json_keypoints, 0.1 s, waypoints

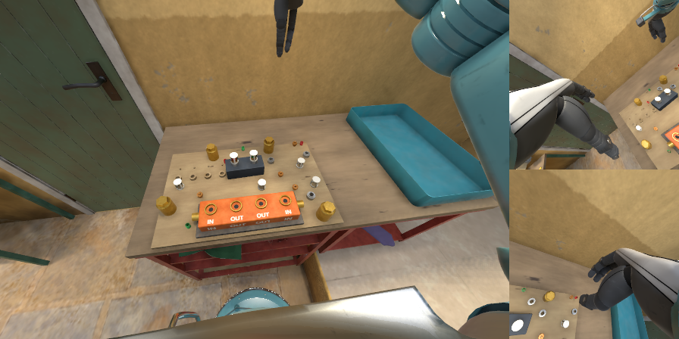R 656 -146 395, -8 4 -100, 90 -43 -8, 38, tips 15 20 125, 24 72 125, 7 73 125. L 442 205 559, 0 0 -100, -100 0 0, 96, tips 15 12 123, 23 -106 124, 6 -106 125. Base. Head -8 51. Camera 159 -10 536, 62 -8 -78, -13 -99 0
{"right": {"points": [664.9, -150.7, 515.0, 629.7, -134.1, 397.9, 681.6, -158.8, 393.0], "thumb": [15.3, 20.0, 124.5], "index": [23.9, 72.2, 125.3], "middle": [6.5, 73.2, 125.4]}, "left": {"points": [441.9, 205.5, 679.0, 383.5, 205.5, 559.1, 499.5, 205.5, 558.8], "thumb": [15.2, 12.0, 123.1], "index": [23.3, -105.5, 124.3], "middle": [6.0, -106.2, 125.3]}, "base": [0.0, 0.0, 0.000], "head": [-0.132, 0.893]}

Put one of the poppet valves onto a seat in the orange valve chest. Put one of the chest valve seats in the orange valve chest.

{"right": {"points": [687.6, -153.5, 438.4, 652.4, -135.6, 321.5, 703.8, -161.5, 316.3], "thumb": [15.3, 21.1, 124.5], "index": [23.9, 73.5, 125.3], "middle": [5.5, 73.3, 125.4]}, "left": {"points": [442.3, 205.1, 679.3, 384.2, 205.1, 559.3, 500.2, 205.1, 559.3], "index": [22.7, -105.7, 124.2], "middle": [5.6, -106.2, 125.3]}, "base": [0.2, 0.1, 0.000], "head": [-0.117, 0.885]}
